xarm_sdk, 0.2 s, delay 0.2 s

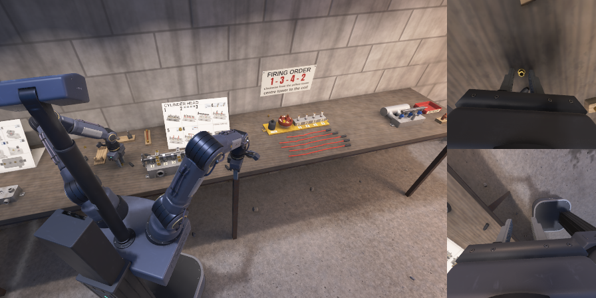R 381 -387 185, 0 0 -100, -100 -1 0, 40. L 415 355 18, 0 0 -100, 99 10 0, 30. Base. Camera -348 -550 1037, 70 22 -68, 28 -96 -2
right.set_servo_cartesian([381.4, -386.5, 185.4, 179.9, 0.1, -89.5])
right.set_gripper_position(306)
left.set_servo_cartesian([415.2, 354.7, 18.0, 180.0, -0.1, 96.0])
left.set_gripper_position(232)
base.move(0.0, 0.0, 0.0)

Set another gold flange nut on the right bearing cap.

right.set_servo_cartesian([381.6, -386.4, 185.5, 179.9, 0.1, -89.5])
left.set_servo_cartesian([415.3, 354.7, 18.1, 180.0, -0.1, 96.0])
left.set_gripper_position(7)
base.move(-0.1, 0.1, 0.0)
